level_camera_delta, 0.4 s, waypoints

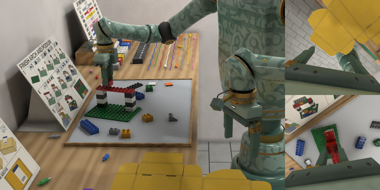R -171 604 1669, -2 100 0, 40 1 92, 31. L 224 568 1040, 0 100 0, -35 0 94, 110. Base. Camera 736, -2 37 93, 100 6 0

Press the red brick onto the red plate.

R499503499500500500470 L500500501500499500500 B500500500
